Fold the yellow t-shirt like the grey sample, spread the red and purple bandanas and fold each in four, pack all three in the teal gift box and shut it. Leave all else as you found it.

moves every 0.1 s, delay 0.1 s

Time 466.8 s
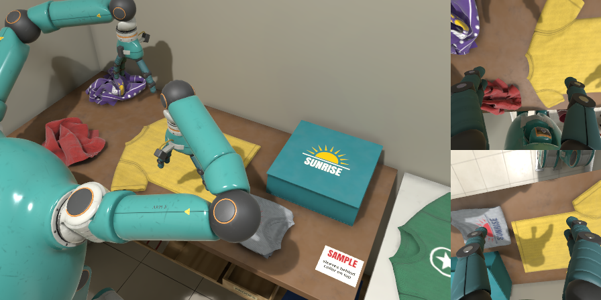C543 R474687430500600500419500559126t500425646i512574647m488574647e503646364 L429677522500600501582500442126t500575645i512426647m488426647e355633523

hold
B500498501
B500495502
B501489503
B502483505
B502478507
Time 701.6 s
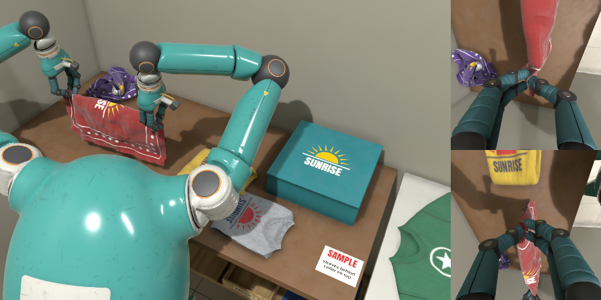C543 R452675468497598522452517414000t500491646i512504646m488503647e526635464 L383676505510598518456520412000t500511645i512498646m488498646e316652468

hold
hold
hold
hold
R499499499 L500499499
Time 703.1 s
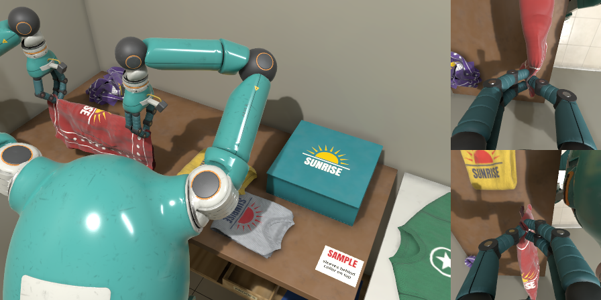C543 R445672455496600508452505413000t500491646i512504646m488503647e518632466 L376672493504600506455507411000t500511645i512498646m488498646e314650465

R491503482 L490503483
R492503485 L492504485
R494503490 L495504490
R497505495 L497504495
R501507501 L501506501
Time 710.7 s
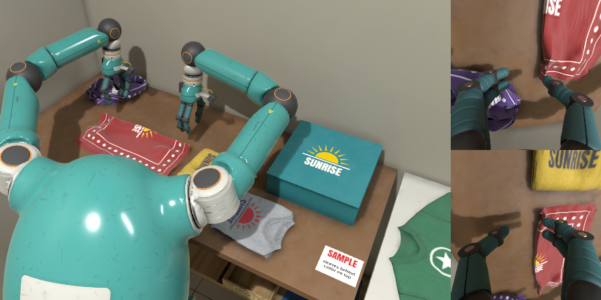C543 R473707505493599487453486413055t500463646i512535647m488535647e535662468 L404707543493599488455486412055t500537646i512465647m488465647e356660497

R496499495500504500500i500499500m500499500 L502499498501496500500t500499500i500501500
R492498491501508499500t500504499i500496499m500496499 L504498496501492500500t500495499i500503499m500503499
R489497489501509499500t500503500i500498500m500498500 L505497494501491501500t500498500i500502500m500502500
R488497488501510499500t500505499i500496499m500496499 L505497494501490501500t500495499i500504499m500504499
R487498487501512498500t500500501i500501500m500499500 L505498493501489501500t500501500i500501500m500501500
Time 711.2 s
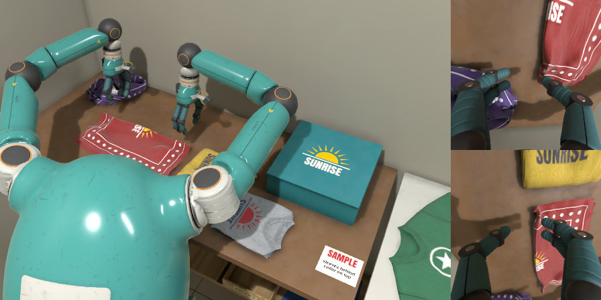C543 R470706502494599489445487418050t500466645i512533647m488533647e535661468 L405706541494599488464487408050t500534645i512466646m488466646e356659496

R485498486501513498500t500499500i500501500m500501500 L506498493501487501500t500501500
R484498486501514498500i500501500m500501500 L507498492501486501500m500499501
R483498486502514498500 L507498491501486501500
R482498486502515498500 L508498490501485501500
R480498486501516498500 L508498490501484502500
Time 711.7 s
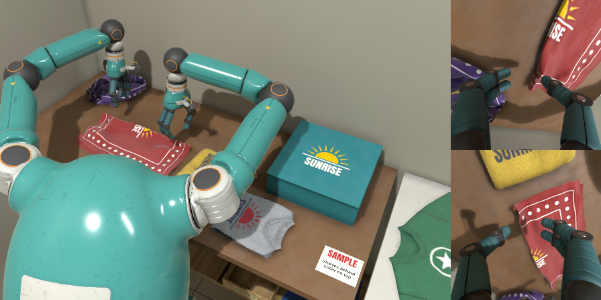C543 R462705495495600494426492434050t500466645i512533646m488533646e532658470 L409705537495599489487489401050t500534645i512468646m488467647e355658496

R480498487501517498500e485488505 L508499490501484502500
R479499488502518498500e485489505 L509500489501483501500
R479499489502519498500e483492506 L509500488501482501500
R478500489502518498500e480493507 L510500488502482502500
R477500491502518498500e477492507 L510500488502483502500
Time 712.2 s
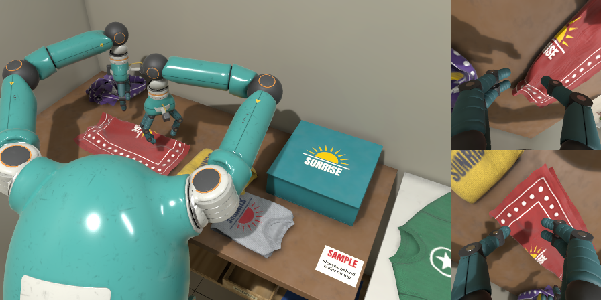C543 R450704488498600498408497461050t500466645i512533646m488533646e523653472 L414704531495599490520491402050t500534645i512468646m488467647e355657496

R476501492502518498500e478491506 L510500487501483501500
R475502494502518499500 L511502486501483501500
R472502495502517500500 L513502484501483501500
R470504496502517500500 L513504483501484501500
R470505498502517500500 L512505484501484501500e503496500
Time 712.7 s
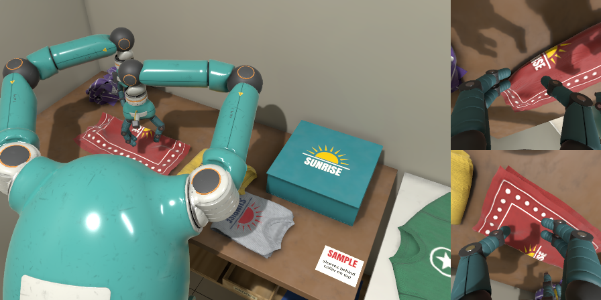C543 R436705484500600502400501494050t500466645i512533646m488533646e510649476 L420705524495600491550495414050t500534645i512468646m488467647e356656496

R471505499502516500500 L511505485501484501500
R473505500502515500500 L511505486501485501500
R477506500502515500500 L510506488500485501500
R480506501502515500500 L508506489500485501500
R484506501502514500500 L507506491501486501500
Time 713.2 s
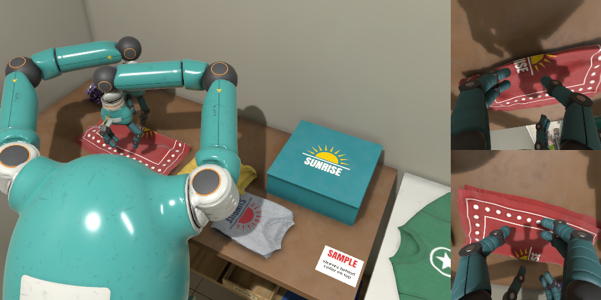C543 R421708483502600505403501524050t500466645i512533646m488533646e494648478 L426708516496600492573498432050t500534645i512468646m488467647e358655496

R488507501502513500500 L505506494501488501500
R492507502502509500500 L504507496500491501500
R495506502501506500500 L503507497500494500500
R497507502500504500500 L502507498500496500500
R497508501500503501500e498501500 L501507498500497500500
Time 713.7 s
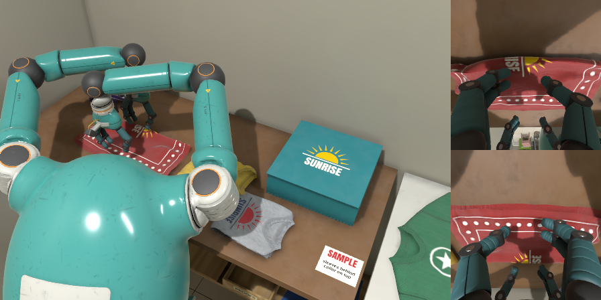C543 R415711484504600508410500544050t500466645i512533646m488533646e487649478 L429711513496600492585499448050t500534645i512468646m488467647e359656497

R498507500500503501500 L501508498500497500500
R499505500 L500507499
R499504500500501500500 L500503500500499500500
hold
hold
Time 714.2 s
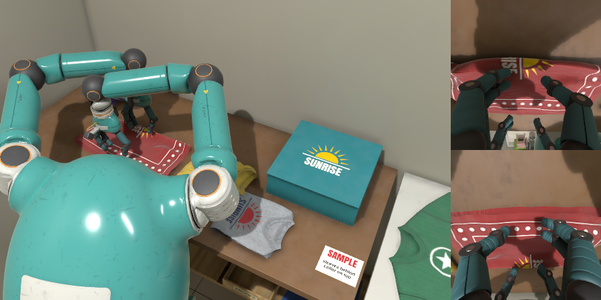C543 R414715484504600507412500548050t500466645i512533646m488533646e486650478 L429715512496600492588499452050t500534645i512468646m488467647e359658497

hold
R501502501 L500502501
R501504501 L500505501
R500506502 L499507502
R500508502 L499507502501500501500
R500508502 L499507502
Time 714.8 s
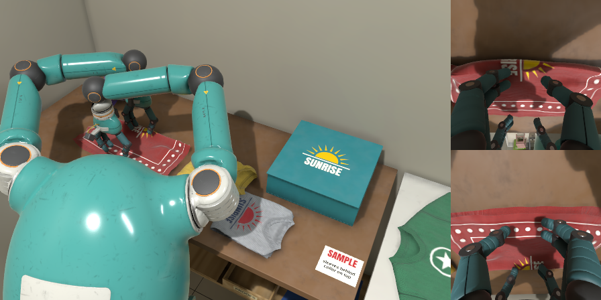C543 R414716485504600507412500548050t500466645i512533646m488533646e486651478 L429717512496600492588499452050t500534645i512468646m488467647e359659497

R500508501 L500507501500500500500
R499507501 L500507501
R499505501 L500506501
R500503501 Li500499500
hold
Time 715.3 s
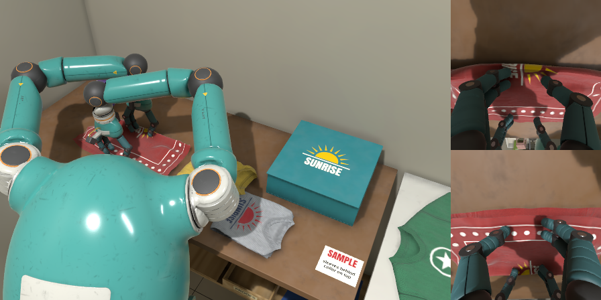C543 R414720486504600507412500548050t500466645i512533646m488533646e486653479 L429720513496600493588500452049t500534645i512468646m488467647e359660497

Li500498501
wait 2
R500501500 L500501500
R500502500 L499503500
R500503500 L499504500
R500504501
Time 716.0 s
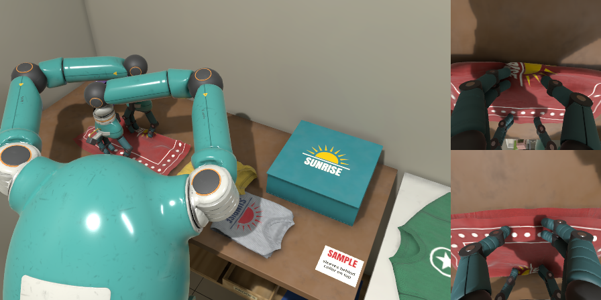C543 R414721486504600507412500548050t500466645i512533646m488533646e486654479 L429721513496600493588500452050t500534645i512467647m488467647e359661497

hold
R501503500500500499500i500501501 L500503500
hold
Li500498500
hold
Ri500502502 Li500498501
L500503500
R501504500 Li500498501
hold
R501504500499500500500 L500503500501500501500i500498501
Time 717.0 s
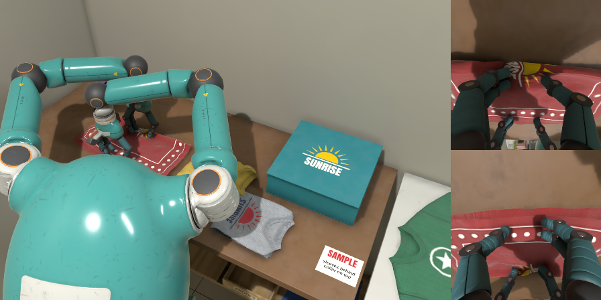C543 R414721486503600508412499548050t500466645i512532646m488533646e486654479 L429721513496600493588501452050t500534645i512467646m488467647e359661497

R501503500499500501500 L500503500502500502500
hold
R500504501 L499504501
Ri500502501
Ri500503501
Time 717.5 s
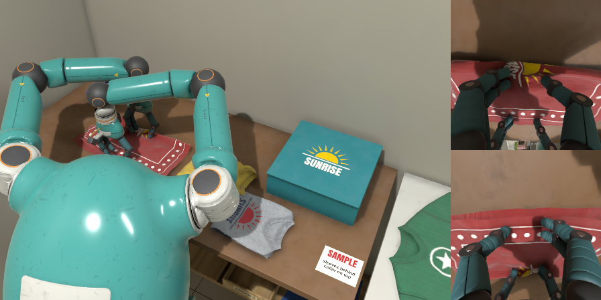C543 R414721486501600507412497548050t500466645i512532647m488533646e487654479 L429721513494600495588503452050t500534645i512467647m488467647e360660498

R501503500
Lt500501501
hold
Ri500503501
L499504500500500501500
hold
Rt500504500i500497500m500496500 Lt500496500i500504500m500504500
R500503501500500500500t500505500i500495500m500495500 Lt500495500i500505500m500505500
Li500505500m500505500
Rt500505500i500495500m500495500 L499503501t500495500i500505500m500505500
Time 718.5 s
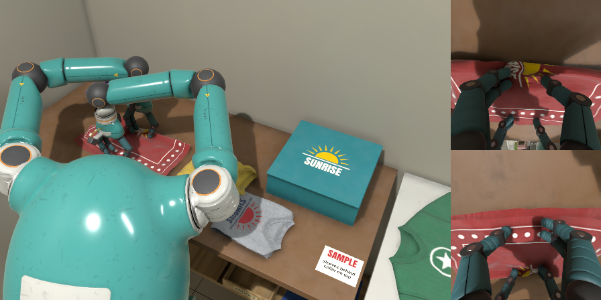C543 R414721486501600507412497548046t500468645i512531647m488530646e487654479 L429721513494600495588503452047t500533646i512469647m488469647e360660497

R500504500i500495500m500495500 Lt500495500i500506500m500505500
Rt500505500i500495500m500495500 L500504500t500495500m500506500
R500503500t500505500i500495500m500495500 L500504500t500495500i500506500m500506500
Ri500495500m500496500 Lt500495500i500505500m500506500
Rt500504500i500495500m500496500 Lt500495500i500505500m500506500
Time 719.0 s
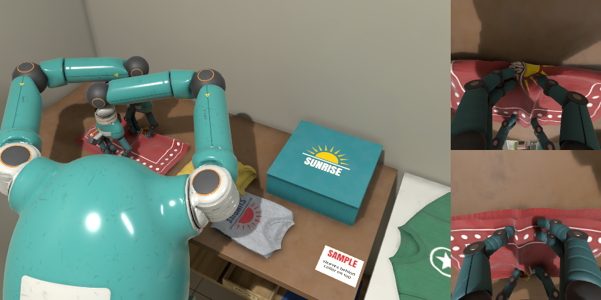C543 R414721486501600507412497548034t500473645i512526647m488523646e487654479 L429721513494600495588503452034t500527645i512475647m488477647e360660498

Rt500504500i500495500m500496500 Lt500495500i500505500m500506500
R501503501t500504500i500495500m500496500 Lt500495500i500505500m500506500
Rt500504500i500496500m500496500 Lt500495500i500505500m500506500
Rt500504500i500496500m500496500 Lt500495500i500505500m500506500
R500504501t500504500i500496500m500496500 Lt500495500i500505500m500506500
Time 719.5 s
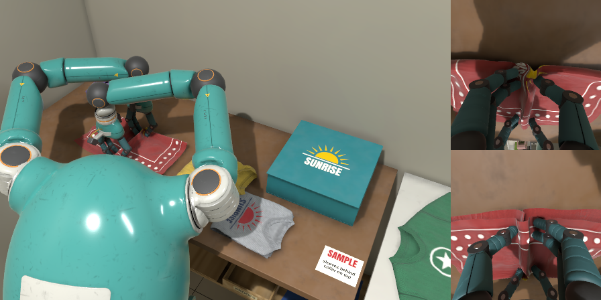C543 R414721486501600507412497548023t500479645i512520646m488517646e487654479 L429721513494600496588503452020t500520645i512481647m488486647e360660498

Rt500504500i500496500m500496500 Lt500495500i500505500m500506500
R500503500t500504500i500496500m500496500 Lt500495500i500505500m500506499
Rm500495500 L499503500499500500500t500495500i500505500m500506499
Rt500504500i500496500m500495500 Lt500495500i500505500m500506500
Rm500495500 L500504500t500495500i500505500m500505500
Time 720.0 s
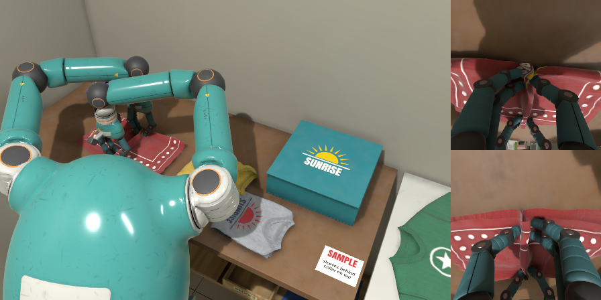C543 R414721486501600507412497548013t500484645i512515646m488512647e487654479 L429721513494600495588503452007t500514646i512486647m488493647e360660497

Rt500504501i500496501m500495500 Lt500495500i500505500m500505500
Rt500502501i500496501m500494500 Lt500499500i500506500m500505499
R501504501t500499500i500496500m500494499 Li500506500
Ri500494500m500493499 L500504501t500498499i500502499
R501504501i500494500m500493499 Lt500492497i500504498m500507497
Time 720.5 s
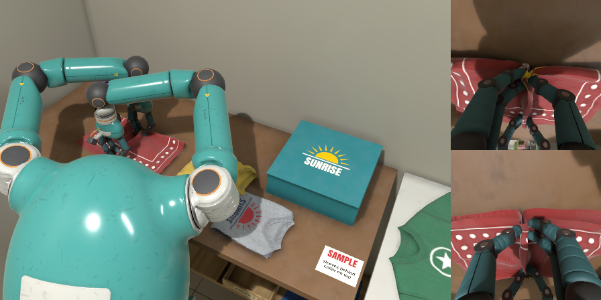C543 R414721486501600508412497548008t500485646i512512647m488507648e487654479 L429721513494600495588503452002t500512646i512491647m488497648e360660497

R501503500i500494500 L500504500t500487495i500507496m500510495
Ri500494500m500495499 L500503500t500484493i500510495m500513493
Ri500494500 Lm500513494
Ri500496499
Rt500507498i500496498m500494498 Li500509497
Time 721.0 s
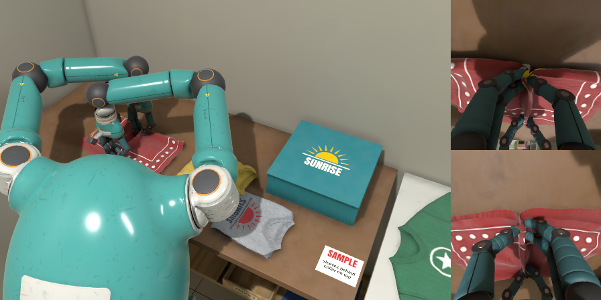C543 R414721486501600508412497548005t500482646i512505647m488503647e487654479 L429721513494600495588503452000t500510646i512492646m488497648e360661498

Rt500512496i500493496m500491496
Rt500516494i500490495m500489494
hold
Rm500489495
Rm500489495
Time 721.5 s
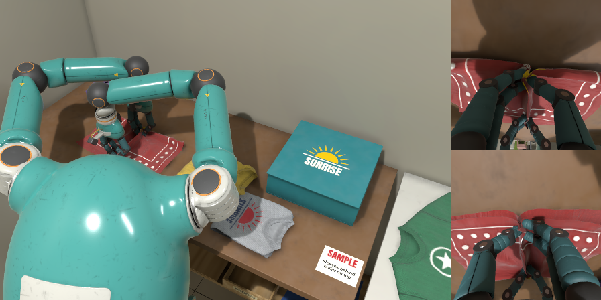C543 R414721486501600508412497548000t500486645i512502645m488501646e487654479 L429721513494600495588503452000t500510646i512493646m488497648e360661498

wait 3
R500502500 L500502501
R500501500
R500500500 L500501500
R500499500 L500499500
R499498500 L500498501
R499497500 L500497501t500486494
R500496499 L500496501
R500494499 L501494501500500499500
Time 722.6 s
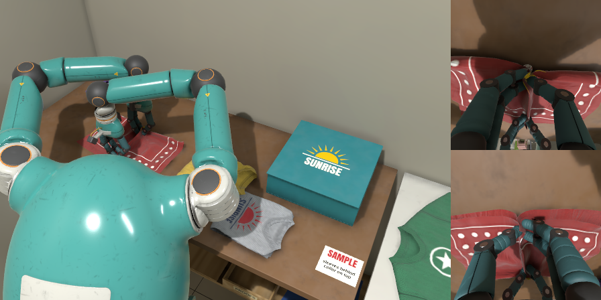C543 R414720486501600507412498548000t500487645i512502645m488501647e487654479 L429720513494600495588503452000t500510646i512494646m488497648e360660497

R500492500500500499500 L501492500
R500489500 L500489500499500499500
R499488499500499499500 L500487500
R500487500500500499500 L500486501
R500486500500500499500 L500486501499500500500
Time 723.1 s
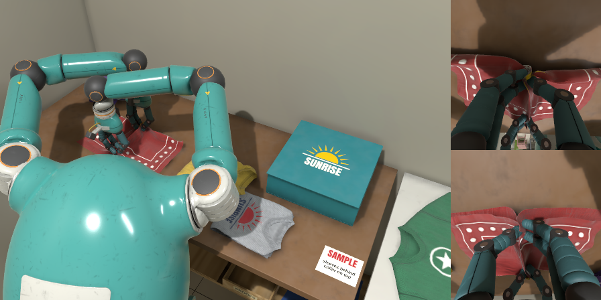C543 R414715486502600508412499548000t500487645i512502645m488501647e487651479 L429715513495600494588501452000t500509646i512495646m488497648e360658497

R499485500500500499500 L500486500
R499485500 L500486500499500499500
R500485500 L500485501
R500485500 L500485501
R500485500 L500485500
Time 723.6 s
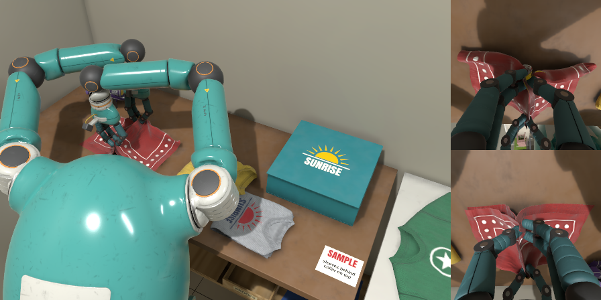C543 R414707486504600508412500548000t500487645i512502645m488501647e486647477 L429707513496600492588500452000t500509646i512495646m488497648e360655496

R500485499e497488496 L500485500
R500484499e498489496 L500484500
R500484500e498492497 L500483500
R500484500e498492497 L500484501
R499483500 L501483501
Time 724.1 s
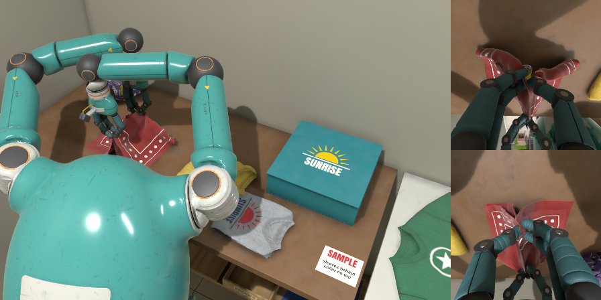C543 R414699486504600508412500548000t500487645i512502645m488501647e486642476 L429698513496600492588500452000t500509646i512495646m488497648e360651496

R500484500 L501483500
R500483500 L500483500
R500483500 L500483500e503488497
R500483499500500499500 L500483500e503483495
R500483499 L500483500e502483494
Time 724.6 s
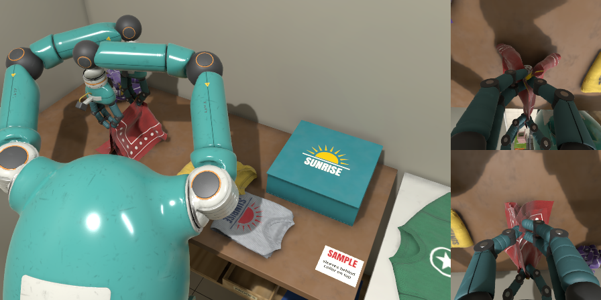C543 R414689486504600508412500548000t500487645i512502645m488501647e486638474 L429689513496600492588500452000t500509646i512495646m488497648e362646494

R499483500 L500483501e503486495
R499483500 L500483501
R500483499 L501484500e505488496
R500483500 L501483500e504483493
R500483500 L500483500
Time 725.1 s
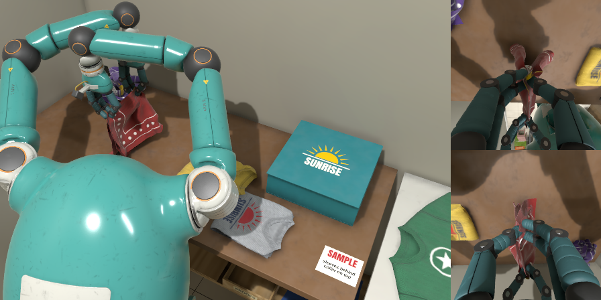C543 R414680486504600508412500548000t500487645i512502645m488501647e484634472 L429680513496600492588500452000t500509646i512495646m488497648e363639492

R500484499 L500484500
R499485500 L500486501
R500491500 L500490501
hold
L501500500
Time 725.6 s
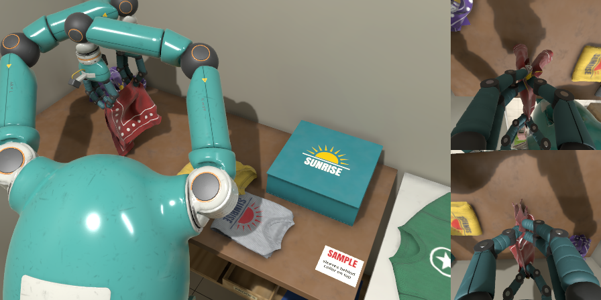C543 R414672486504600507412500548000t500487645i512502645m488501647e483630470 L429672513496600492588500452000t500509646i512495646m488497648e365634490

R499500500
hold
hold
hold
hold
